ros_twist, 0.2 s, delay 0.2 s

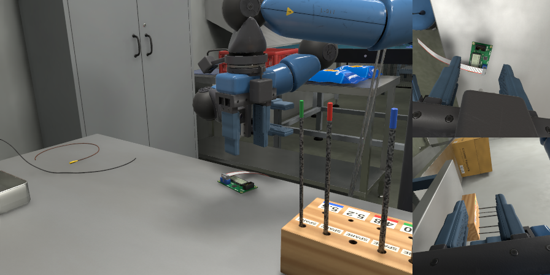R 413 -121 112, 2 100 0, -1 0 100, 40. L 522 -120 90, 0 -1 -100, 99 -10 0, 56. Camera 978 297 287, -63 -72 -29, -74 67 -4

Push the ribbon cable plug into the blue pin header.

right_twist: {linear: {x: 0.000, y: 0.000, z: 0.000}, angular: {x: 0.00, y: 0.00, z: 0.00}}
right_gripper: {position: 0.040}
left_twist: {linear: {x: 0.001, y: 0.000, z: 0.004}, angular: {x: 0.00, y: 0.00, z: 0.00}}
left_gripper: {position: 0.056}
